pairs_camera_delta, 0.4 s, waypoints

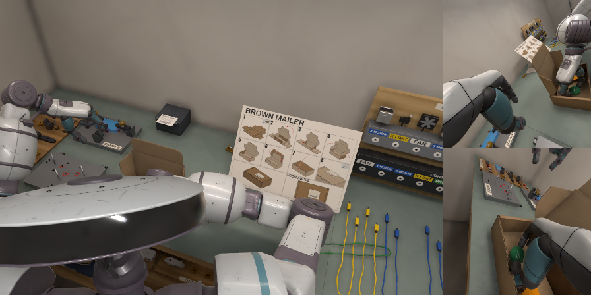R -268 212 1234, -3 74 68, -51 -59 62, 22, tips 25 29 133, 26 87 135, 9 56 78. L -449 -44 1211, 20 66 73, -90 42 -13, 24, tips 21 -27 153, 22 -89 154, 8 -54 93. Base. Camera 1009, 3 -74 -68

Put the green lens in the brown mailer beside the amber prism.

R: position x=+0 y=+2 z=+2 rotation rx=+0.1 ry=+0.0 rz=+0.1 grip=+2 thumb thumb_x=+0 thumb_y=-2 thumb_z=+0 index index_x=+0 index_y=+1 index_z=+0 middle middle_x=+0 middle_y=+0 middle_z=+0 | L: position x=+0 y=+0 z=+0 thumb thumb_x=+0 thumb_y=+0 thumb_z=+0 index index_x=+0 index_y=+0 index_z=+0 middle middle_x=+0 middle_y=+0 middle_z=+0 | base forward=+0 left=+0 turn_left=+0.0
